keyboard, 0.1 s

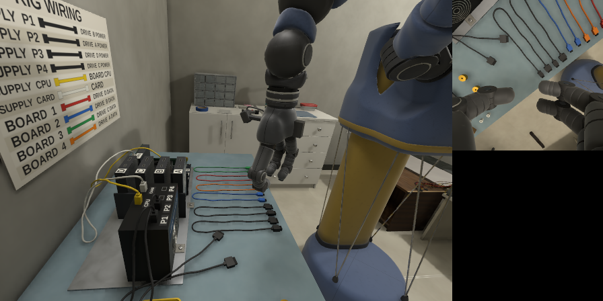R 121 247 397, 6 100 4, 61 -7 79, 33, tips 0 -30 158, 15 25 160, -15 25 160. Base. Camera 1231, 3 41 91, 100 -7 0

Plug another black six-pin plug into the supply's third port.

> d9 f13 w3 q4 z3 thumb 0 -10 2
